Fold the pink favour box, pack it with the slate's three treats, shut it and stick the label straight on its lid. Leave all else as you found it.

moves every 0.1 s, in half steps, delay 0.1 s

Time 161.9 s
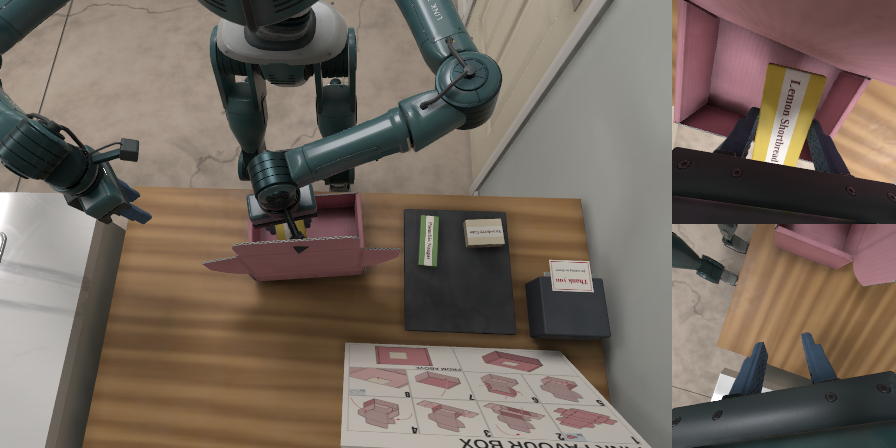C572 R410679319517598501556491418041e347641369 L468704318501600500401501487055e535635343

L486528496498508502500
hold
L500500500
L500500500500500500500
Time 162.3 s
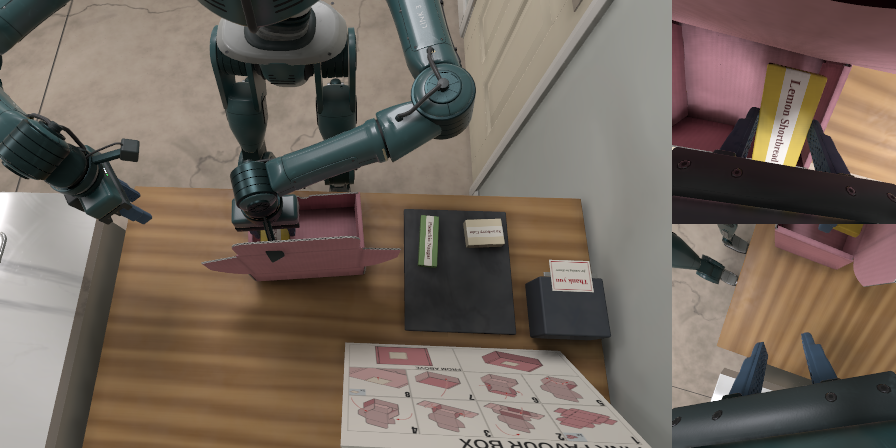C572 R410679319517598501556491418041e347641369 L465708317500600499400500493055e534637343

hold
L500504500
L500522500
L500546500
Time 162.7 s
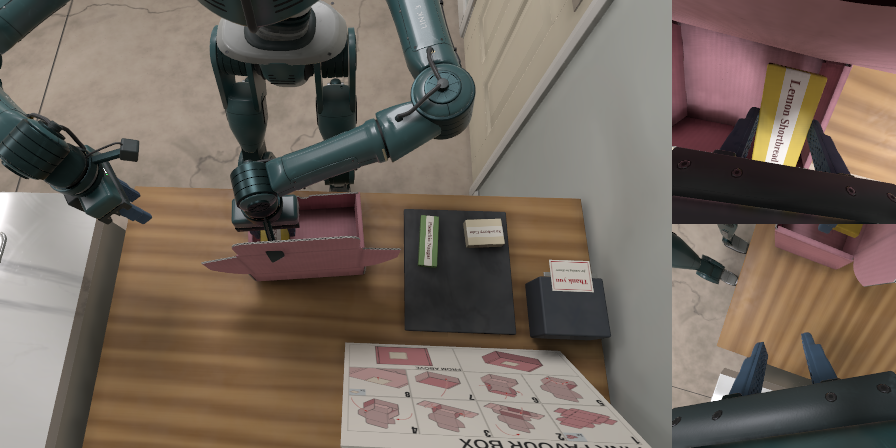C572 R410679319517598501556491418041e347641369 L465710317500600499400500493055e533638343

L500564500
L500570500
L502562498
L500550498
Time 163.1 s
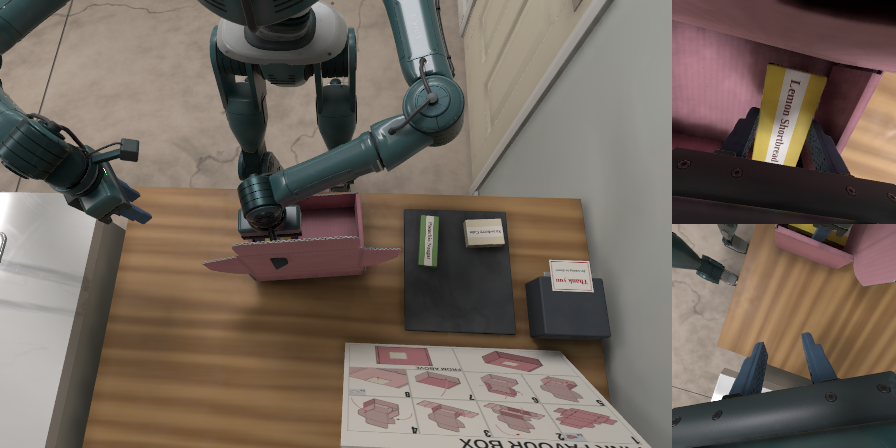C572 R410679319517598501556491418041e347641369 L465724317500600500400500493055e531646343

L500536500
L500526502
L500512500
hold
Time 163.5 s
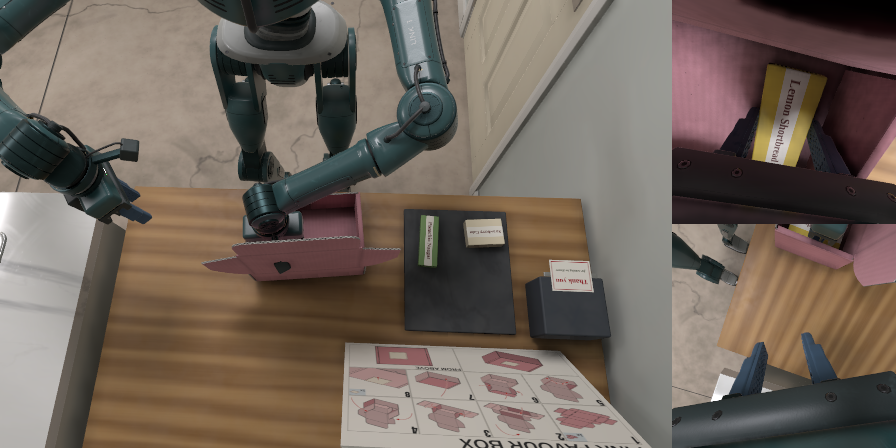C572 R410679319517598501556491418041e347641369 L465730317500600500400500494055e530649343

hold
L500500500500500500509
hold
hold
hold
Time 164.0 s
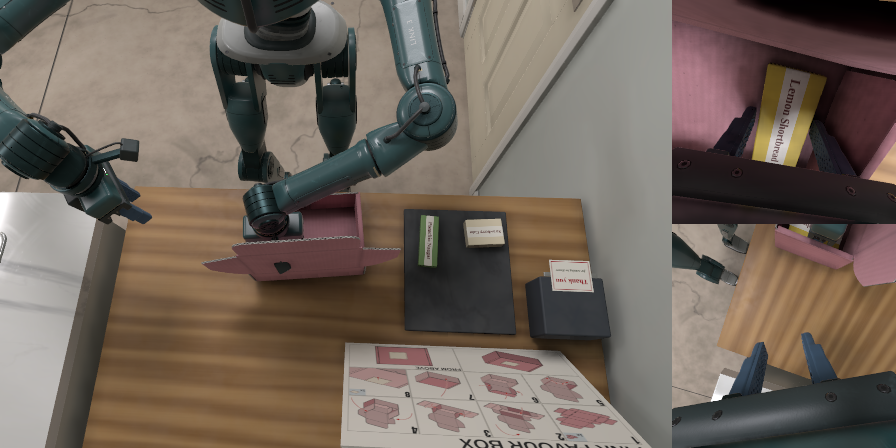C572 R410679319517598501556491418041e347641369 L465730317500600500400500494064e530649343

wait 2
L500496500
L500472500
L500442500
L500416500
L504406501
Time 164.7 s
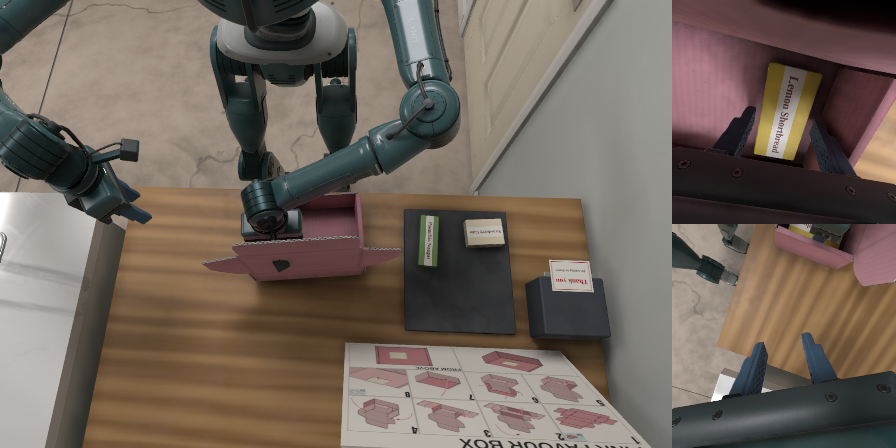C572 R410679319517598501556491418041e347641369 L465722317500600499400500494064e532643343

L526408500
L553422500500504500500
L589452499500506500500
L616480497502508500500
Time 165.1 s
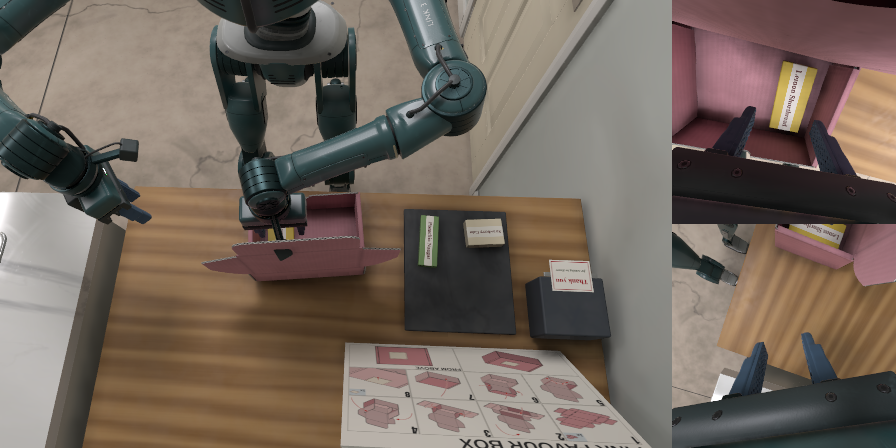C572 R410679319517598501556491418041e347641369 L472704317500600499400500495064e544635346

Re500502500 L630500498502508498500e604488546
L632506500500508498500
L632510500500508498500
L632510500500508500500
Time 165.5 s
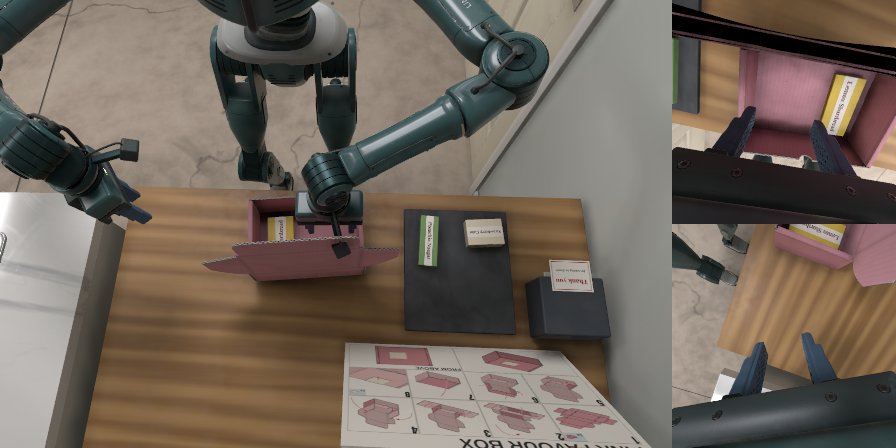C572 R410679319518598501556491418041e347641369 L502704318500600499400500502064e565634357

L632512498500508500500
L630514498500508498500
L624516499500508498500
L613522499500508498500
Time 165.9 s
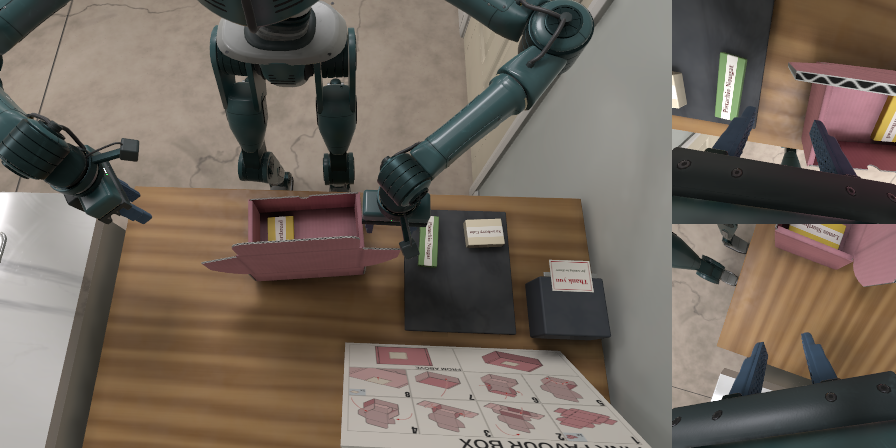C572 R410679319517598501556491418041e347641369 L526706318499600499400500507064e579635372

L583542501e525506534
L551556500500502498500
L520540499
L506516499
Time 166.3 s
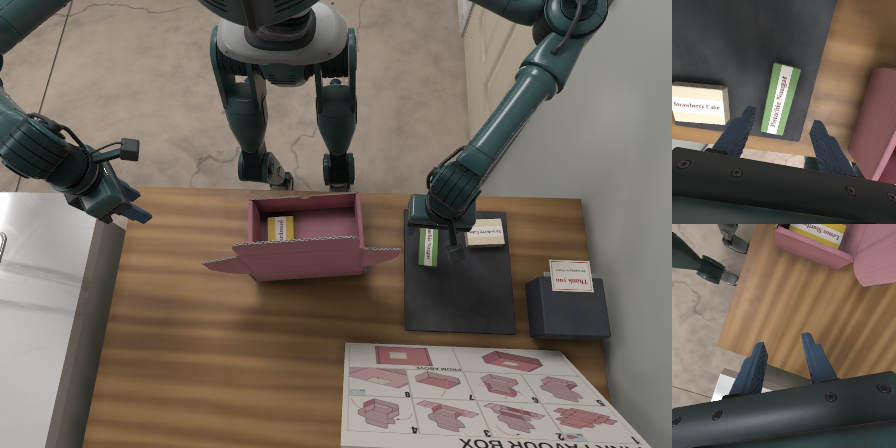C572 R410679319517598501556491418041e347642369 L542715318500600500401500510064e583637377

hold
hold
L500520500
L500538502500502500500
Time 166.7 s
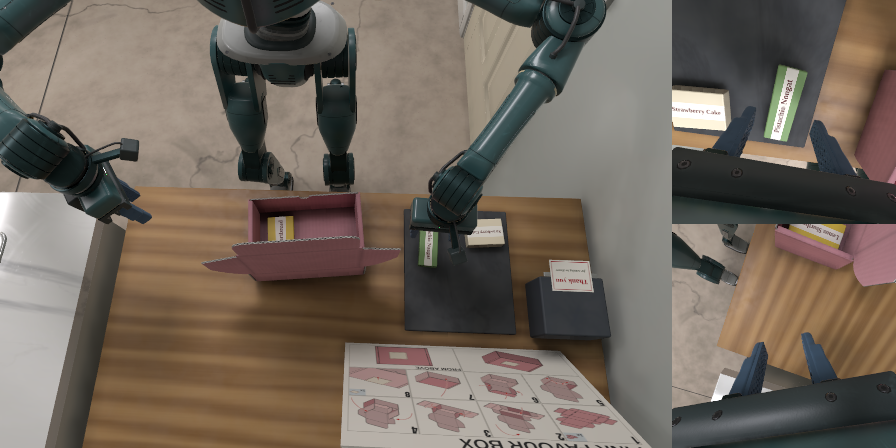C572 R410679319517598501556491418041e347642369 L542716318500600499401500510064e582638377

L500544502
L500538500
L500534498
L500532500
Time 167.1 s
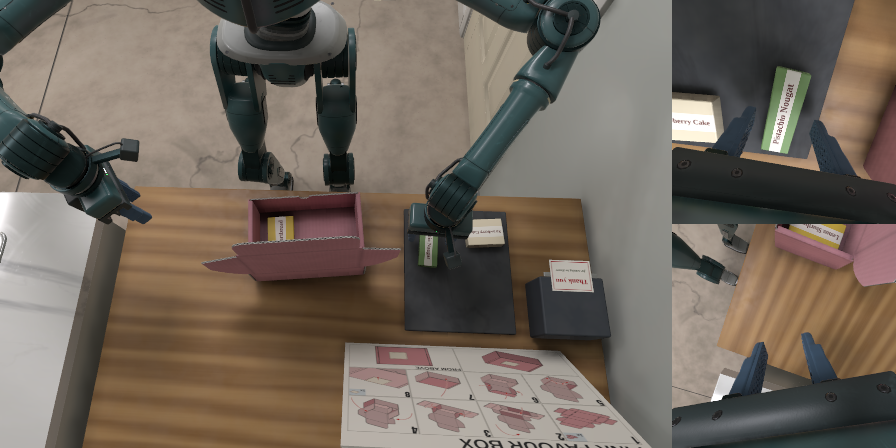C572 R410679319517598501556491418041e347642369 L542725318500600500401500511064e581641375

L500520500
hold
hold
L500500500500500500497
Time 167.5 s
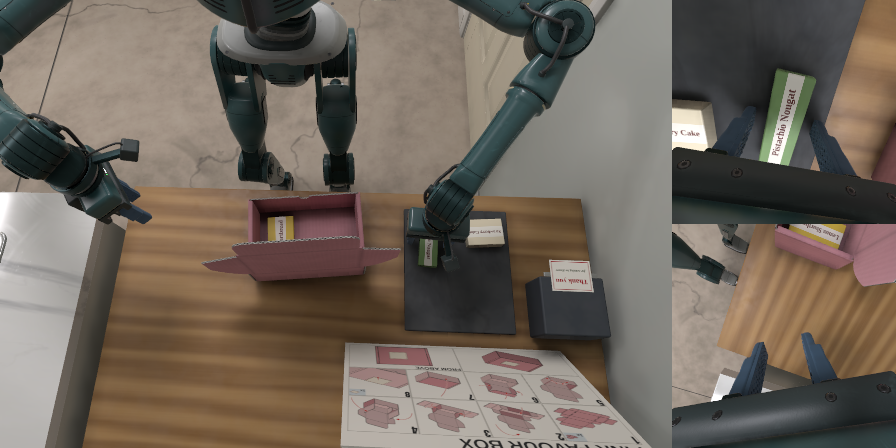C572 R410679319517598501556491418041e347642369 L542728318500600500401500511064e581642375

hold
L500500500500500500497
hold
L500500500500500500497
